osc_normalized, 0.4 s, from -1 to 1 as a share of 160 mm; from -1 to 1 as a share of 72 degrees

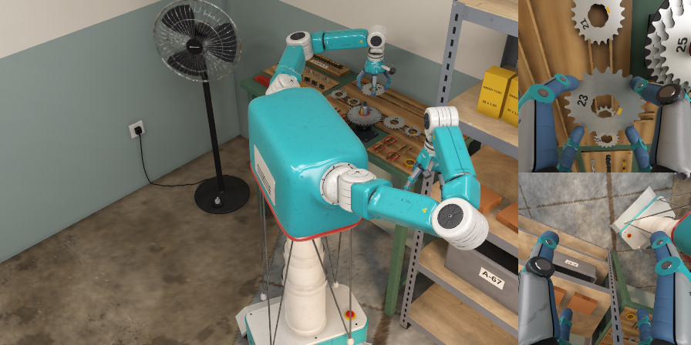R 254 -298 260, 0 0 -100, 0 100 0, 126, tips 0 -73 123, 72 0 123, 0 72 123, -72 0 123. L 464 412 126, 0 0 -100, -45 -90 0, 80, tips 0 46 123, 48 0 123, 0 -47 123, -48 0 123. Base. Camera -471 -1231 1263, 20 74 -64, 95 -31 -7

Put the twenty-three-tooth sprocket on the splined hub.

[0.000, 0.000, 0.000, 0.000, 0.000, 0.000, -1.00, 0.000, 0.000, 0.000, 0.000, 0.000, 0.000, 0.000, 0.000, 0.000, 0.000, 0.000, 0.000, -0.277, -0.328, 0.171, 0.000, -0.002, 0.138, -0.03, 0.000, 0.000, 0.000, 0.000, 0.000, 0.000, 0.000, 0.000, 0.000, 0.000, 0.000, 0.000, 0.000, 0.000, 0.000]
